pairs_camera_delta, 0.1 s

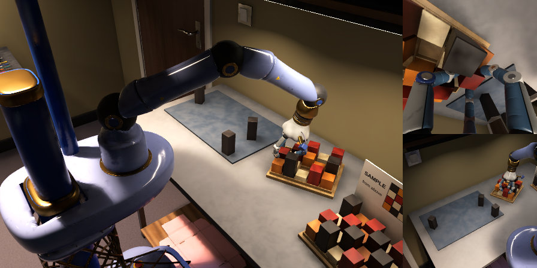R 292 64 1201, -21 72 66, -85 -46 25, 44, tips 0 -28 145, 27 15 146, -28 15 146. Base. Camera 817, -2 -82 -57

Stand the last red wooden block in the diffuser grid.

position x=+0 y=-8 z=-6 grip=+11 thumb thumb_x=+0 thumb_y=-6 thumb_z=+1 index index_x=+4 index_y=+2 index_z=+0 middle middle_x=-4 middle_y=+3 middle_z=+0 | base forward=+0 left=+0 turn_left=+0.0
